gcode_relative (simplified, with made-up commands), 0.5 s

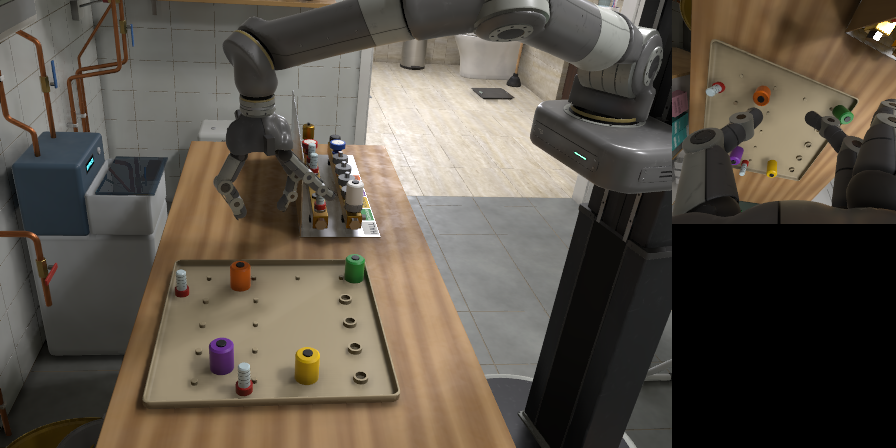R 703 -65 164, -4 -1 -100, -99 -14 4, 58, tips 0 -41 175, 30 122 159, 0 40 178, -30 122 159. Base. Camera 891 944 677, -28 -84 -47, -96 28 6

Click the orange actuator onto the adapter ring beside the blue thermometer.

G91 G1 X38.1 Y19.6 Z-69.8 A0.0 B0.5 C3.0 S58.1
